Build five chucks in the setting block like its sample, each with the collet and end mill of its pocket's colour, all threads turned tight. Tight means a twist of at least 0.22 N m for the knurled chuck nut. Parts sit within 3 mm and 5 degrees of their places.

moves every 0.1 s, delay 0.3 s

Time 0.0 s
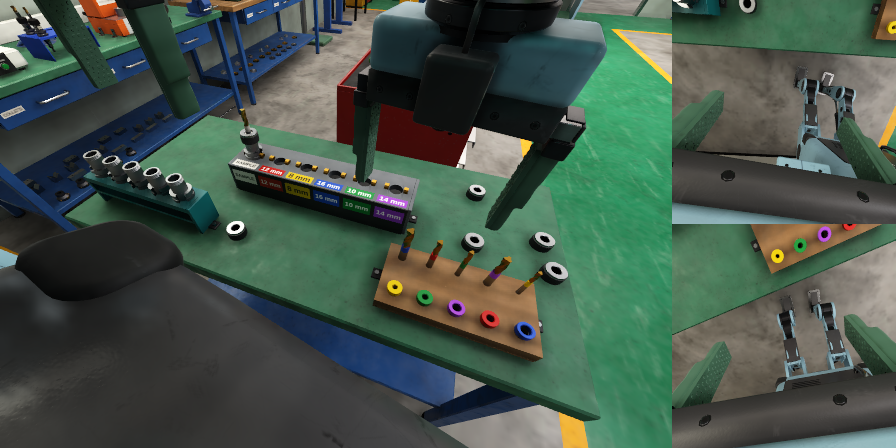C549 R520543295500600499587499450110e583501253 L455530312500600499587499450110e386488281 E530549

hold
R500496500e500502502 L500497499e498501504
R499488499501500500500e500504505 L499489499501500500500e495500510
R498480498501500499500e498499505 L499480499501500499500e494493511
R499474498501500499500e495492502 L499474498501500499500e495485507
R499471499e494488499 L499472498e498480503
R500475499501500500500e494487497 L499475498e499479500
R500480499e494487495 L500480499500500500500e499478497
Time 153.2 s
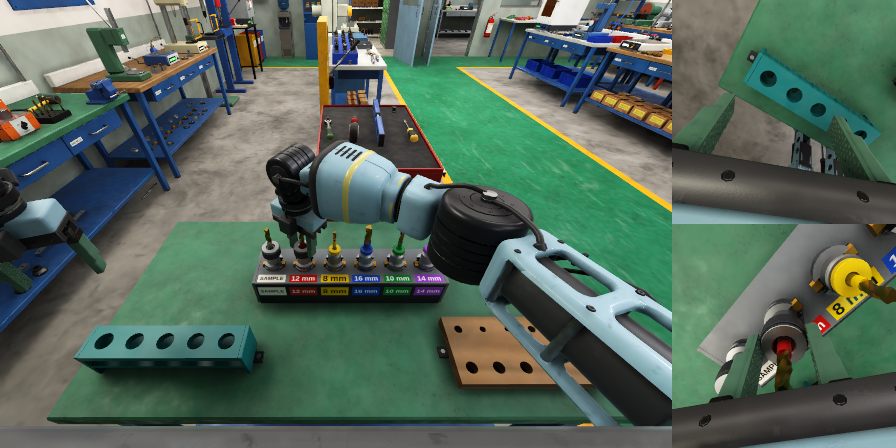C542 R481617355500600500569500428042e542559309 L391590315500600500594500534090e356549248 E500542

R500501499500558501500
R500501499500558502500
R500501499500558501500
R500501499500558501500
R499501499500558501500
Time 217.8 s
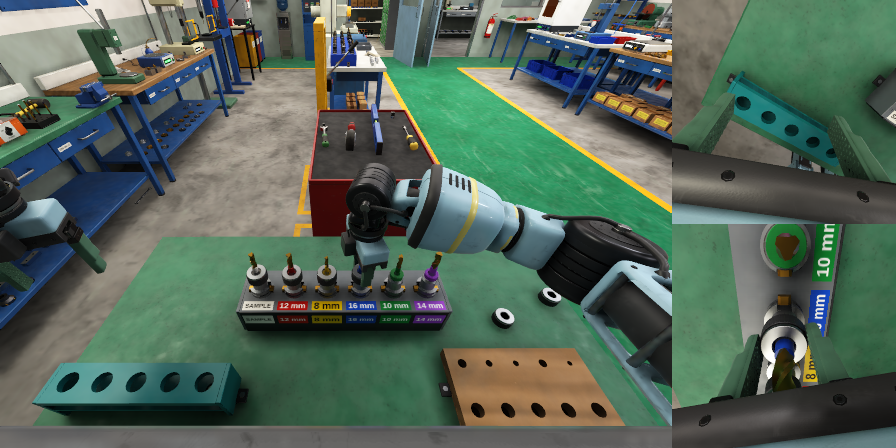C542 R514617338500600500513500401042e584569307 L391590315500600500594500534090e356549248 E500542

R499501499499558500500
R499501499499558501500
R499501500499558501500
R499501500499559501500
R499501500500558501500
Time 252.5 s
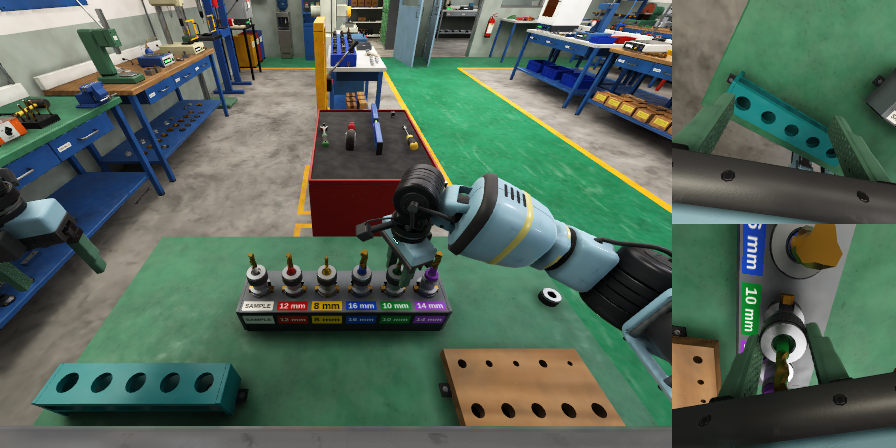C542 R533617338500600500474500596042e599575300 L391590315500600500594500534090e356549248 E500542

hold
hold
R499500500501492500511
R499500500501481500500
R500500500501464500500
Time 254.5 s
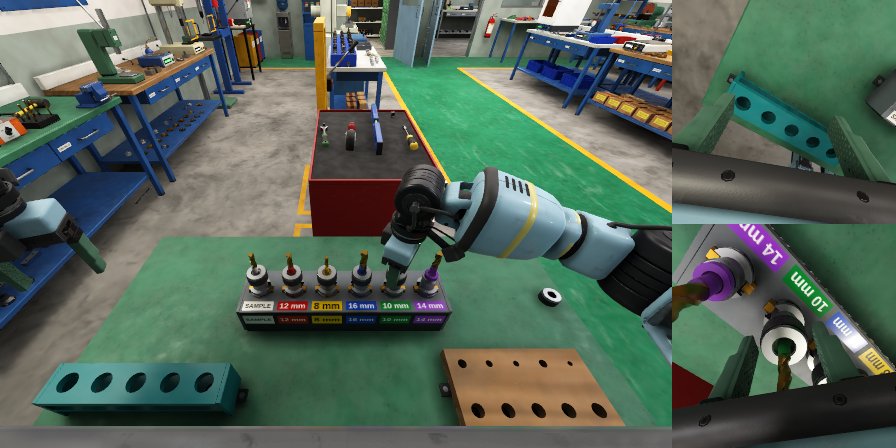C542 R533617338499600500466500406053e601567301 L391590315500600500594500534090e356549248 E500542

R500500500500442499500
R500499500500442500500
R500500500500441500500
R500500500501441500500
R500500500501442500500e501492501
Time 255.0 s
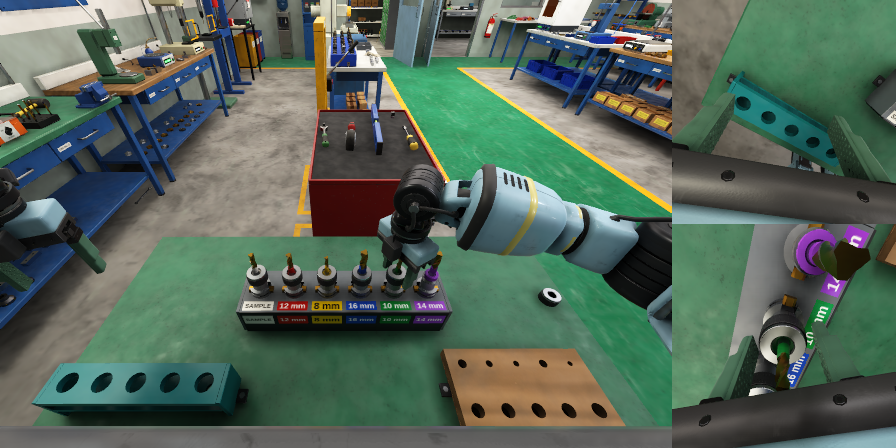C542 R533617338500600500561500421053e601564301 L391590315500600500594500534090e356549248 E500542

R500500500501447499481
R500500500500477499500
R500500500499512500500
R501500500499538501500
R500500500500552501500
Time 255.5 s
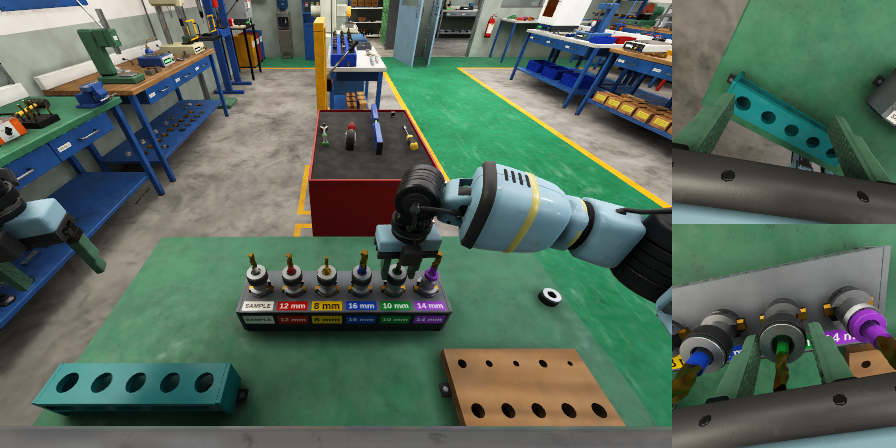C542 R533617338500600500600500509043e602561302 L391590315500600500594500534090e356549248 E500542

R500500500500557500500
R500501500499558500500
R501501500499558501500
R501501499500558501500
R501501499500558501500
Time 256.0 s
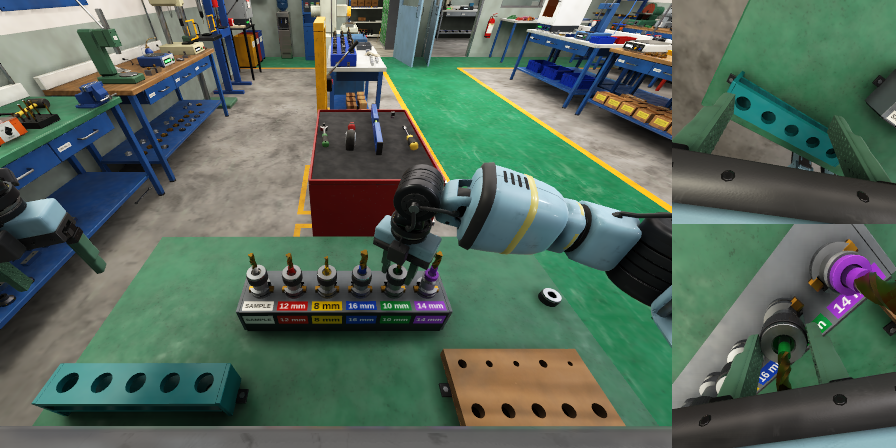C542 R533617338500600500567500426042e601563302 L391590315500600500594500534090e356549248 E500542

R501501499499558501500
R500501499499558500500
R500501499499558500500e499503500
R500501499499558501500
R501501499499559501500
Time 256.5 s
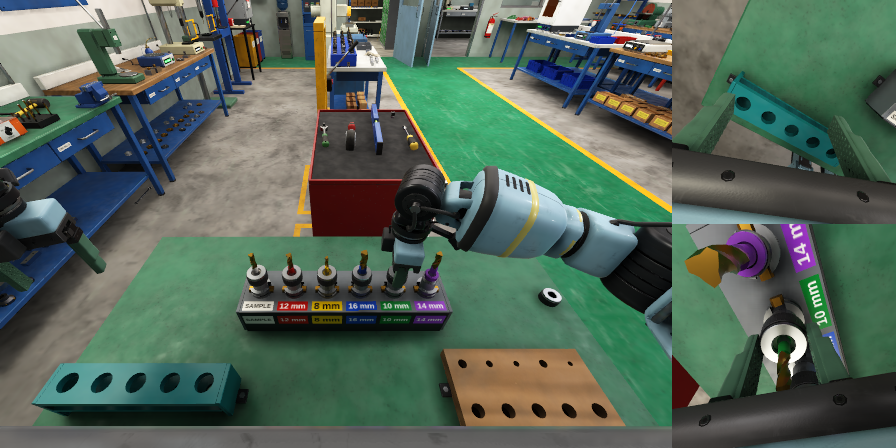C542 R533617338499600500475500403042e601566301 L391590315500600500594500534090e356549248 E500542

R500501498499558501500
R500501498499558501500
R500501499499558501500
R500501499498558501500
R499501499499558501500
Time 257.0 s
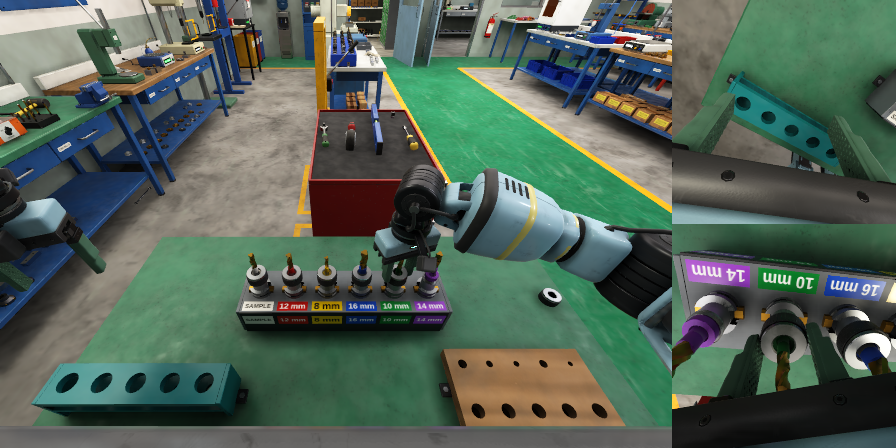C542 R533617338500600501403500478042e601569300 L391590315500600500594500534090e356549248 E500542

R499501499499558501500
R499501499500558501500
R499501499500558501500
R499501500500558502500e499507498
R499501500500554502500
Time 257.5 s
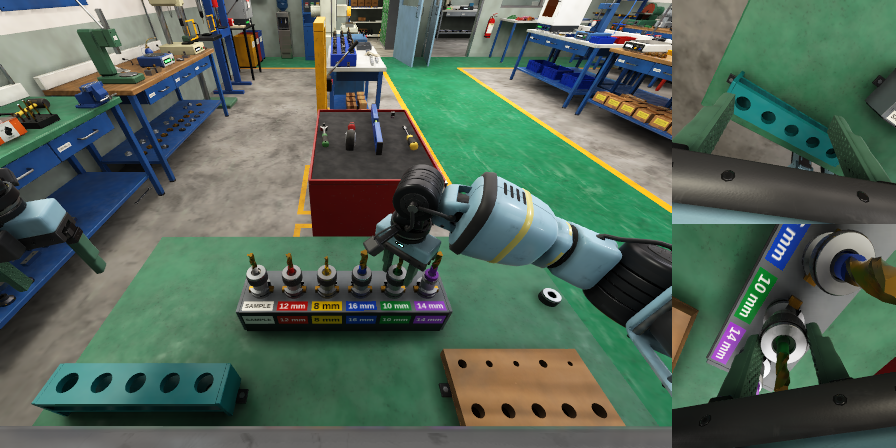C542 R533618338501600500436501576042e599573300 L391590315500600500594500534090e356549248 E500542

R499501500500534501500
hold
R499501500500502500500
hold
hold
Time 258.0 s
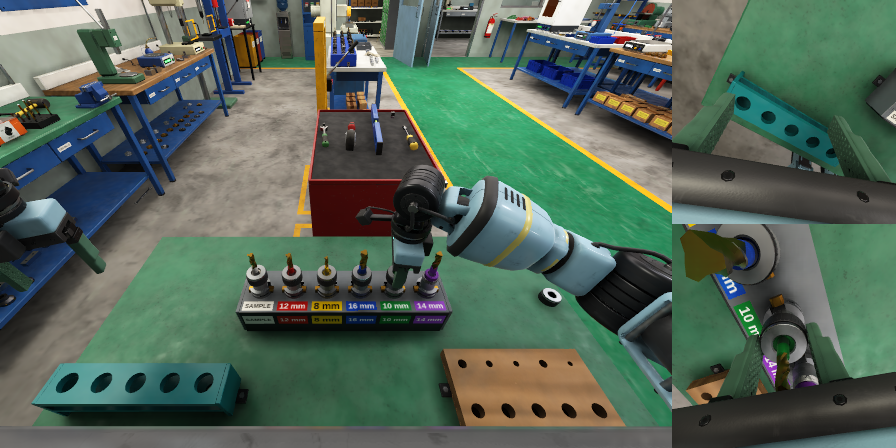C542 R533618338500600500515500599042e598577299 L391590315500600500594500534090e356549248 E500542

R499500500501492500511
R499500500501481500500
R500500500501464500500
R501500500500449500500
R501500500500443499500
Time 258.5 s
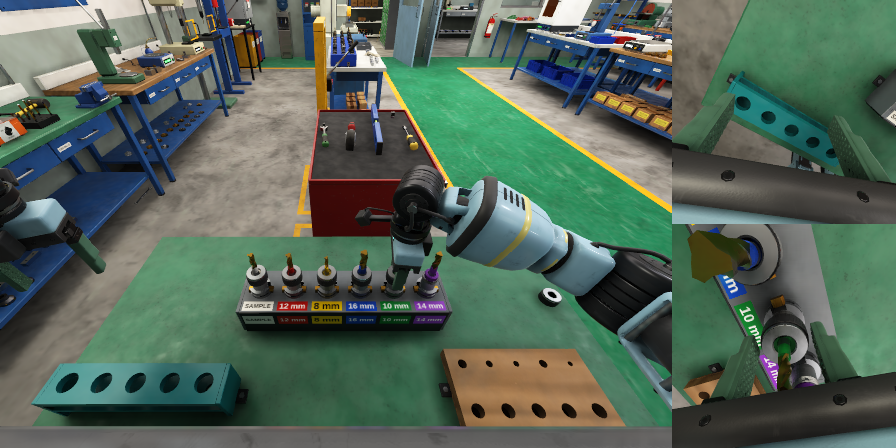C542 R533618338500600500507500600054e598577299 L391590315500600500594500534090e356549248 E500542

R500500500501442499500
R500500500501441500500
R500500500500441500500
R500500500500441499500
R500500500501441499500
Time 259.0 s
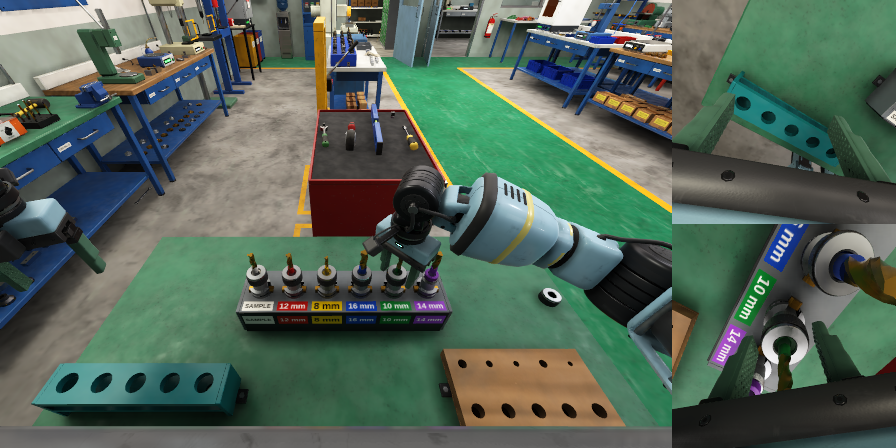C542 R533618338500600500415500552053e600572300 L391590315500600500594500534090e356549248 E500542

R500500500501441500500
R500500500500441500500
R500499500501441500500
R500500500501442500500
R500500499500442499500
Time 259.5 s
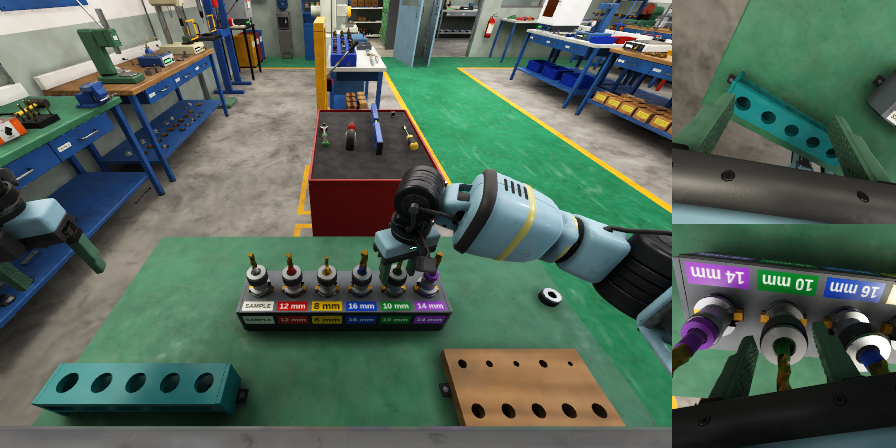C542 R533618338500600500410500457053e601569300 L391590315500600500594500534090e356549248 E500542

R500500500500441499500
R500500500501441500500
R500500500501441500500
R500499500501441500500
R500500500500441499500
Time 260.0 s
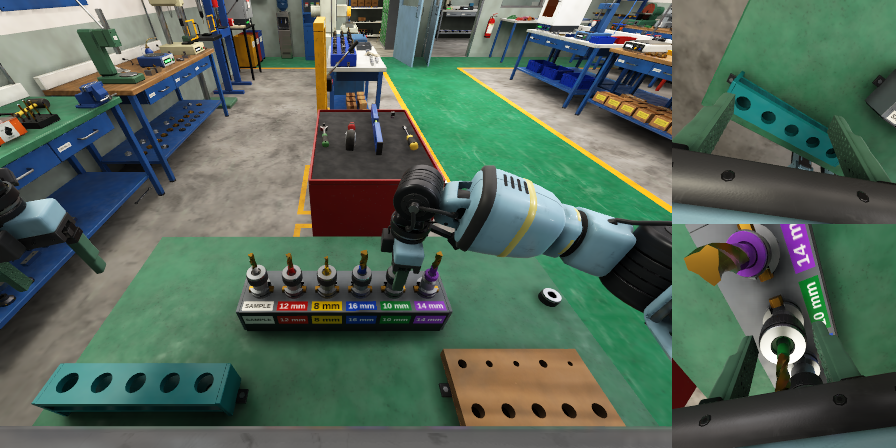C542 R533618338500600500498500400053e601566301 L391590315500600500594500534090e356549248 E500542

R500501500500441499500
R500500500500442500500
R500499500501442500500
R500500500501447500480
R500500500500477500500
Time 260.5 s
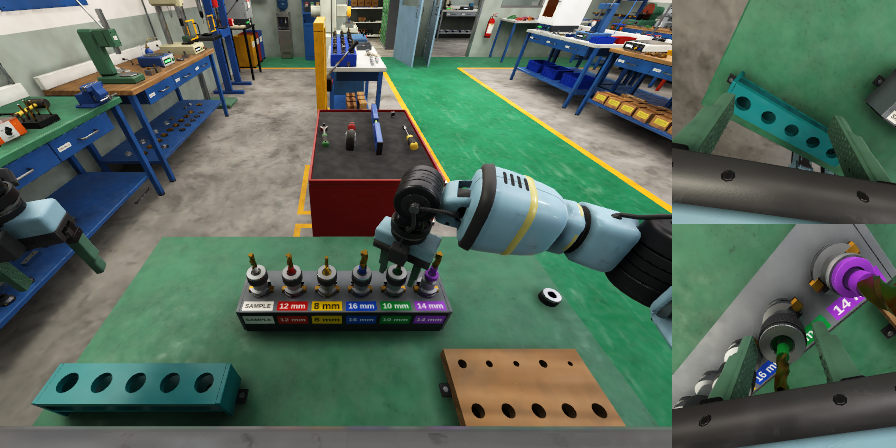C542 R533618338500600500589500454053e601563301 L391590315500600500594500534090e356549248 E500542

R500500500500511500500
R501500500500536500500e500499500
R501500500499550500500
R501500500499555500500
R501500500499555500500
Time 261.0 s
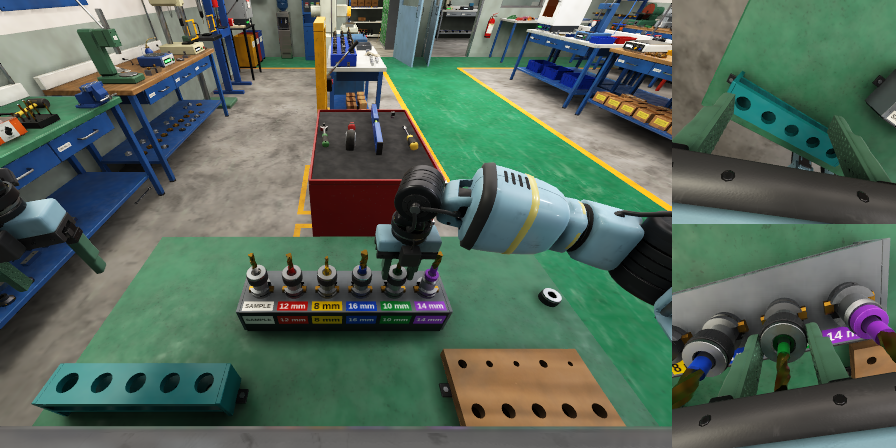C542 R533618338500600500600500492042e602562301 L391590315500600500594500534090e356549248 E500542

R501500499499555500500
R501500499499555500500
R501501499499555501500
R501501499499555501500
R501501499499555500500
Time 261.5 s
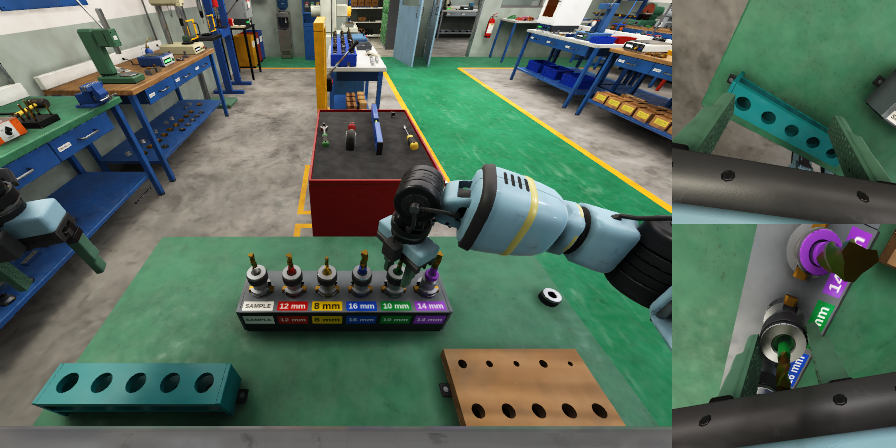C542 R533618338500600500545500411042e601564301 L391590315500600500594500534090e356549248 E500542

R501501499499555500500
R501501499499555501500
R500501499499555501500e500504499
R500501498499555501500
R500501498499555501500
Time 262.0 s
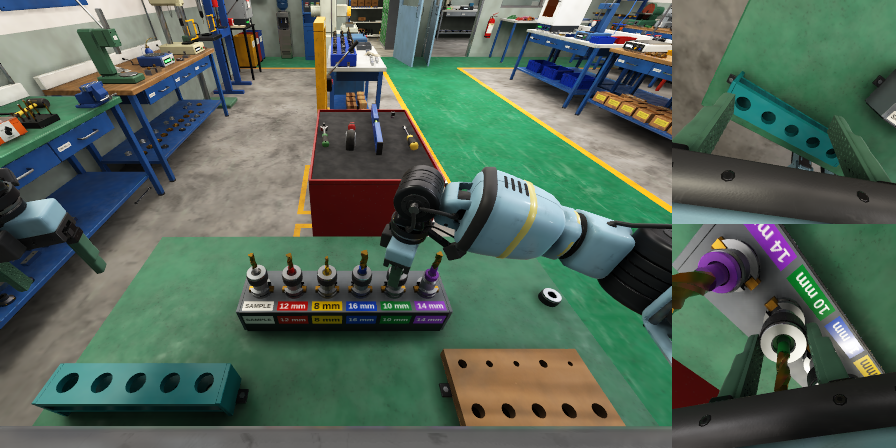C542 R533618338500600501446501416042e601567301 L391590315500600500594500534090e356549248 E500542

R500501498498554501500
R499501499498555501500
R499501499499555501500
R499501498500555501500
R499501498500556501500
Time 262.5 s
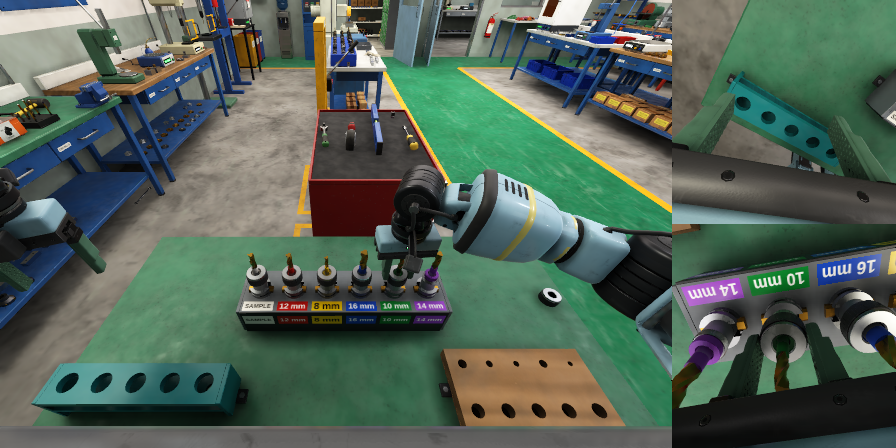C542 R533618338500600500400500503042e601570300 L391590315500600500594500534090e356549248 E500542

R500501500499556501500
R500501500499556501500
R501501500499552501500
R501500500500533501500
R500500500500513500500
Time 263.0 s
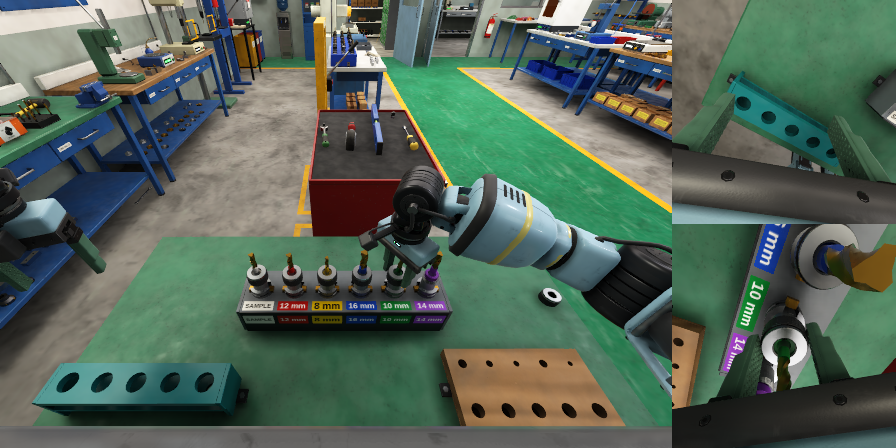C542 R533618338500600500451500587043e599574300 L391590315500600500594500534090e356549248 E500542

hold
R500500499
R500500499500499500511
R500500499500492500500
R500500500500482500500
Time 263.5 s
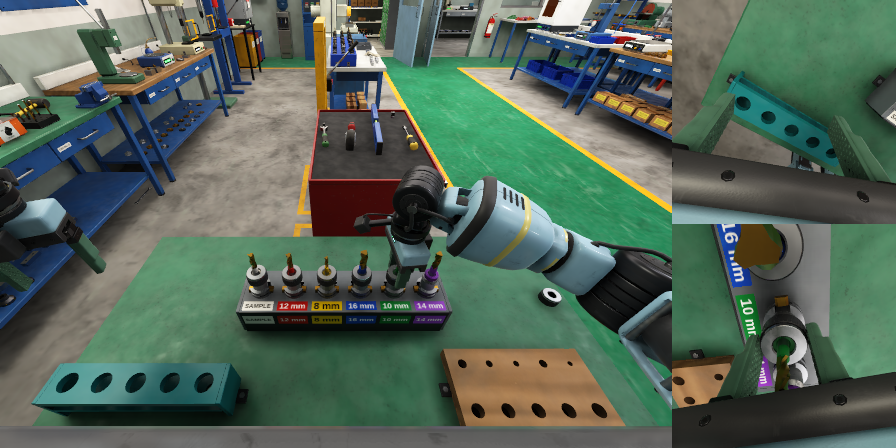C542 R533618338500600500489500599042e598576299 L391590315500600500594500534090e356549248 E500542

R500499500501467500500e503491502
R500499500501453500500
R500499500501447500500
R500500500500451499480
R500500500500480500500
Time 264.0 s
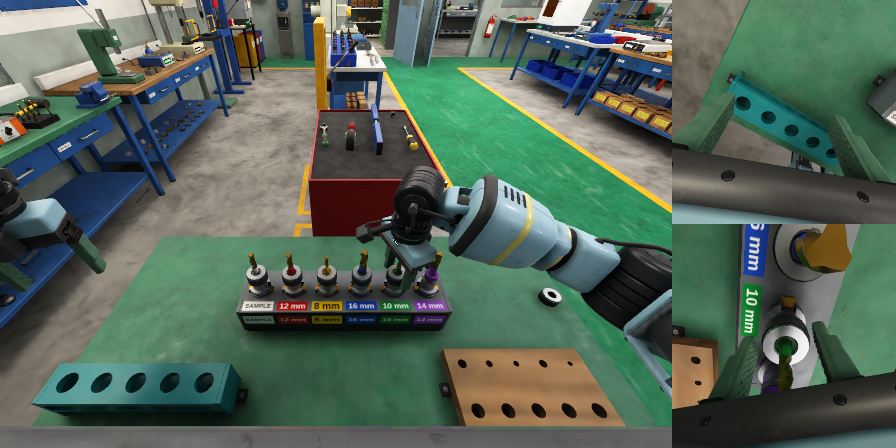C542 R533618337500600500444500583053e600573300 L391590315500600500594500534090e356549248 E500542

R500501500500511500500
R501501500500527500500
R500501500500532500500
R500501500500533501500
R501501500500531501500
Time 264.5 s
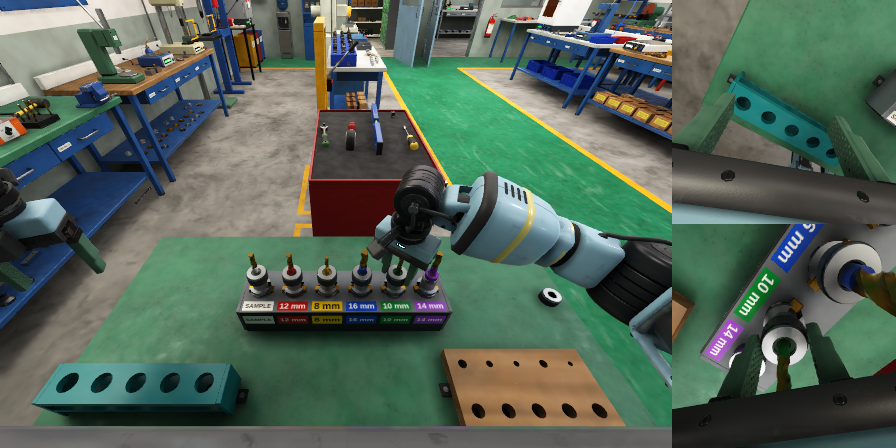C542 R533618338500600500424500566042e600572300 L391590315500600500594500534090e356549248 E500542

R501501500500520501500
hold
hold
R500501500500502500514
hold
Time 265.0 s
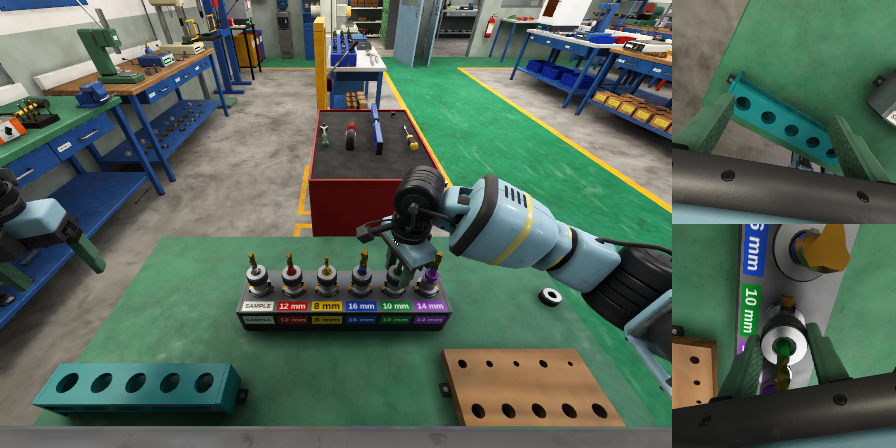C542 R533618338499600500462500592042e599575299 L391590315500600500594500534090e356549248 E500542

hold
R500499500500500500500
hold
R500499500
R500496500
R500485500
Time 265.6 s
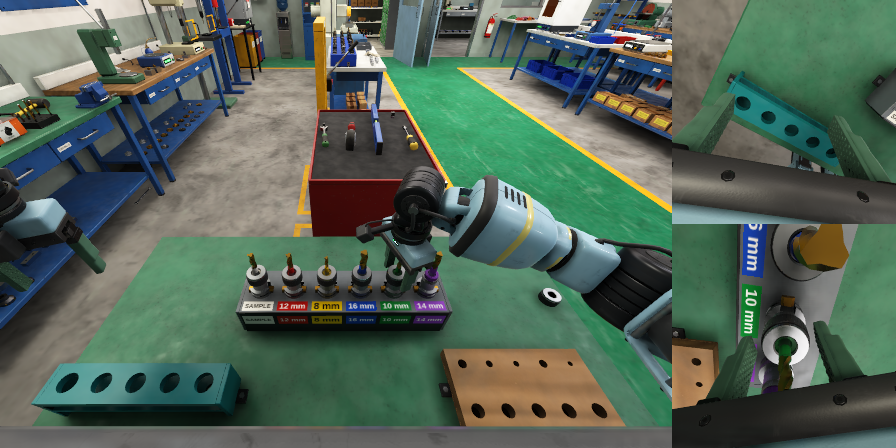C542 R533618337500600500463500593056e599575299 L391590315500600500594500534090e356549248 E500542

R500474500
R500465500e501473507
R501463500e504462507
R509473501500497500500e510468502
R519487501500492500509e515483495
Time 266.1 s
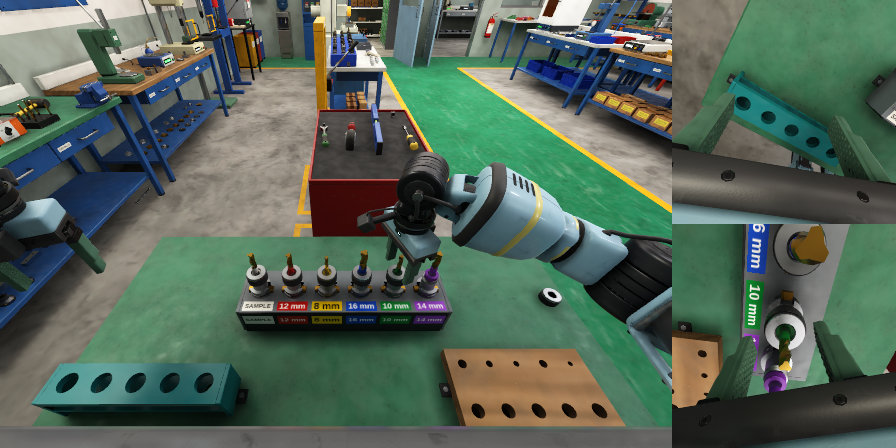C542 R533610337499600500463500593056e599572300 L391590315500600500594500534090e356549248 E500542

R534498502500481499500
R547504504500470499500
R553512504500464500500e536492475
R555515504500460500500e536491473
R556516504500458499500
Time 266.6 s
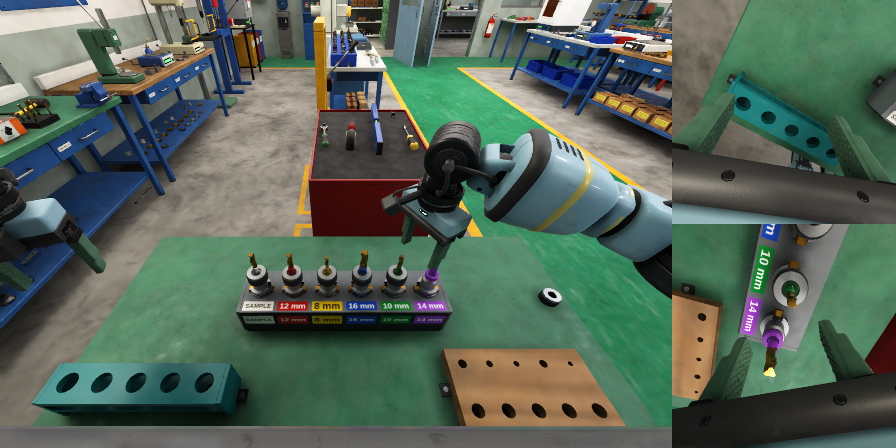C542 R544600338500600500444500583065e607559299 L391590315500600500594500534090e356549248 E500542

R556518504500458499500
R554518504501459500500
R553519504501460500500
R552520504501460499500
R552521504501459499500
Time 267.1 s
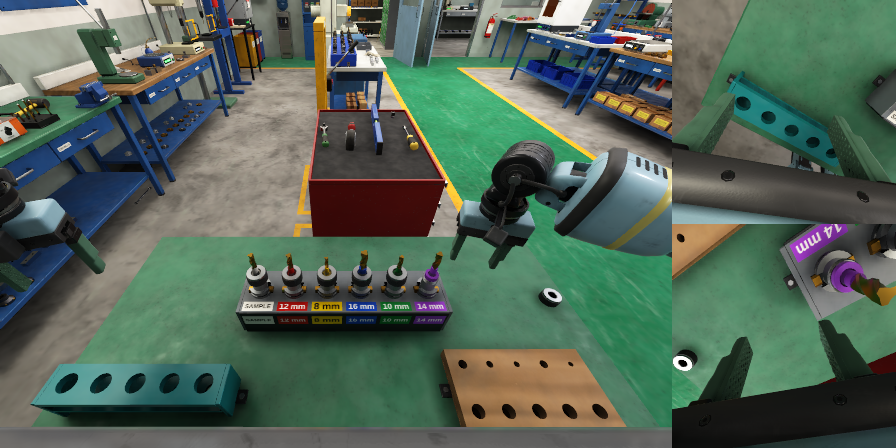C542 R574609340500600500403500523065e624558284 L391590315500600500594500534090e356549247 E500542

R551522504500460499500
R551523504500460499500
R550524504501460499500
R549526504501460499500
R547528503500460499500
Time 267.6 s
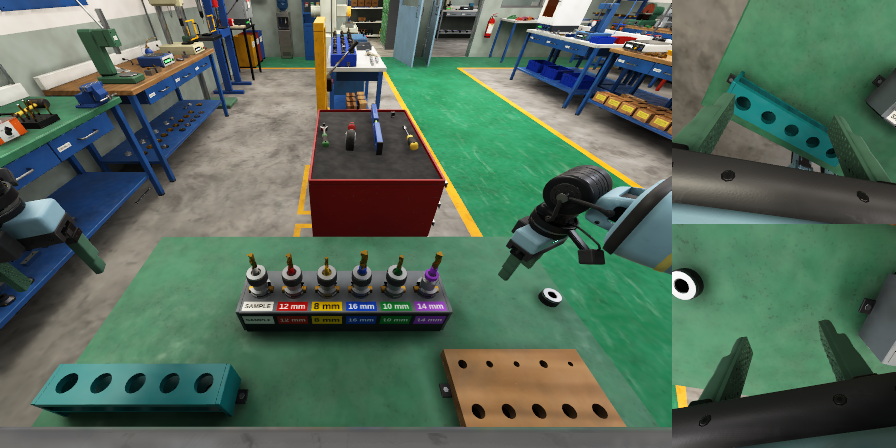C542 R605622343500600499417499444065e634560271 L391590315500600500594500534090e356549247 E500542

R544531503500462499500
R541531503501466499500
R530526503501476499500
R519518502500486499500
R509509501500494500500
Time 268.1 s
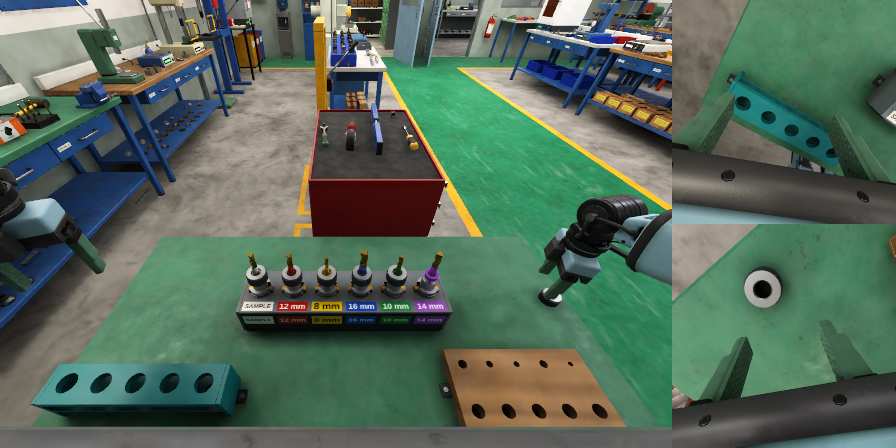C542 R628636344499600499468499405065e635563269 L391590315500600500594500534090e356549247 E500542

R503503500500498500500
R500500500
hold
hold
hold
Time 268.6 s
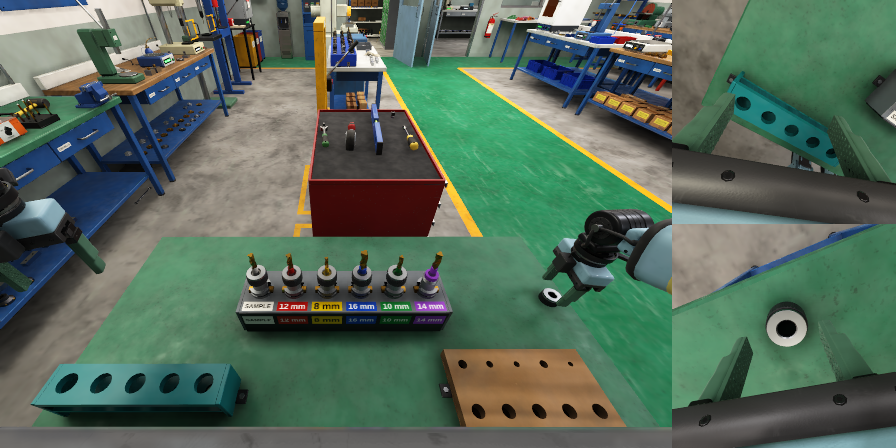C542 R636643345500600500487500401065e633566271 L391590315500600500594500534090e356549248 E500542

R501507498
R502515497501500499500
R502516497
R501512499500500500468
R500506500
hold
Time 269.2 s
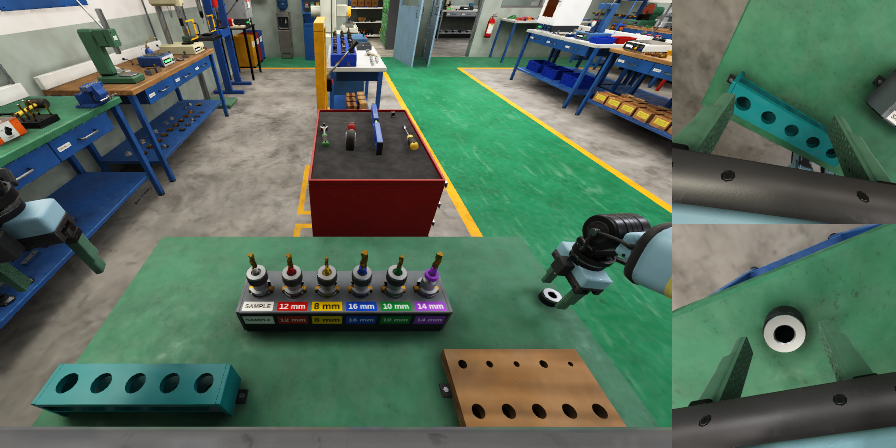C542 R636646344500600500487500401065e633567270 L391590315500600500594500534090e356549248 E500542

hold
R500500500
hold
R500499500
hold
R499496500
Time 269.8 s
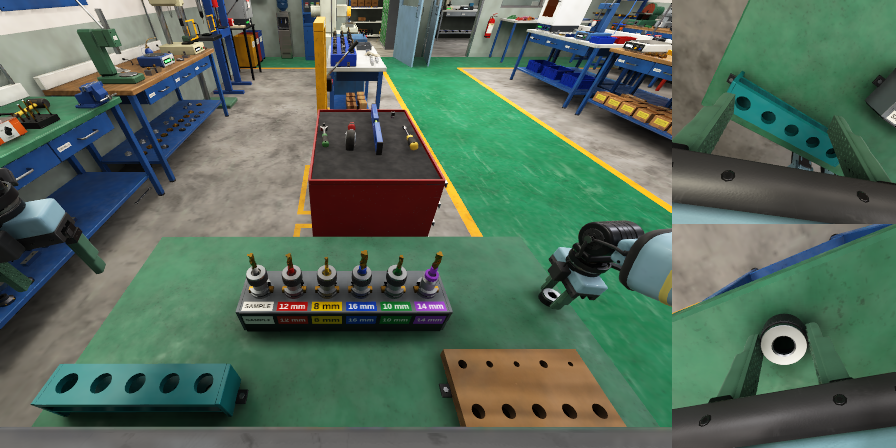C542 R636649344500600500487500401043e632569271 L391590315500600500594500534090e356549248 E500542

R495485500500497500500
R489473500500492500500
R478463498500479500500
R465458497500466500500
R458457497500461500500
R454458496499459500500
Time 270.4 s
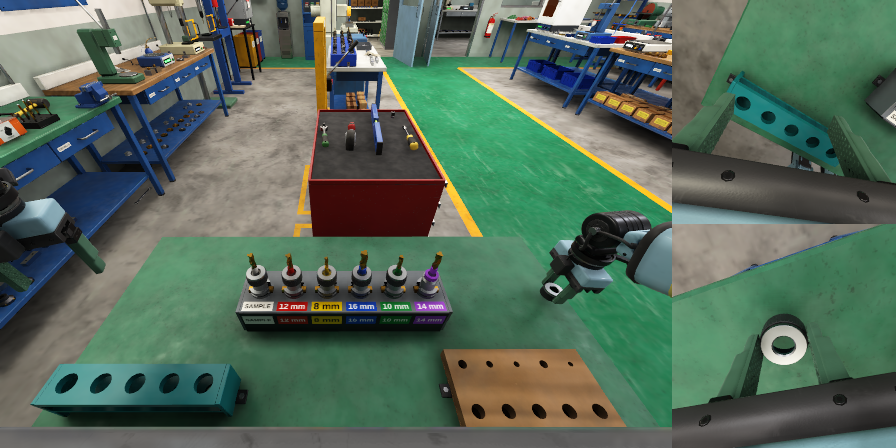C542 R633641343500600500497500400043e634566269 L391590315500600500594500534090e356549247 E500542

R451460496499458499500
R449462496499458500500e495487511
R448464496499458500500
R447464497500458500500
R446468496499459500500
